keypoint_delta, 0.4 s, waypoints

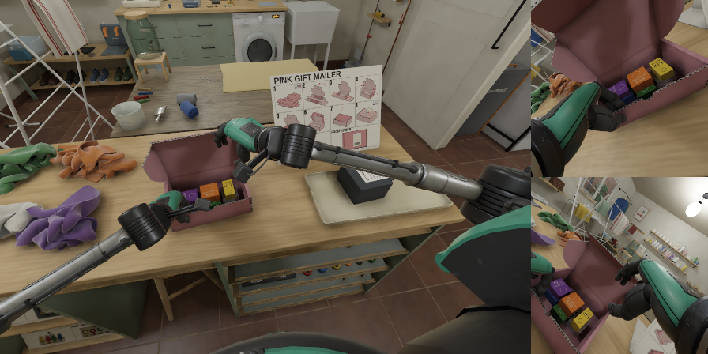R -85 361 417, -35 87 35, -61 -49 62, 46, tips 15 16 124, 24 78 125, 7 76 126, -10 40 66, -21 39 60. L -208 517 329, 10 98 15, 33 11 -94, 0, tips 15 -41 124, 24 -53 125, 7 -53 126, -10 -42 56, -22 -41 51. Base. Head -19 46. Camera 572, 1 73 68, 100 -1 0

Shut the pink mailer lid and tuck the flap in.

R496459525521507481511516491t500500500i500500500m499502500r500501500l500500500 L500500500500500500500500500t505463479i495516492m498520487r499499500l500500500 B500500500 E500500
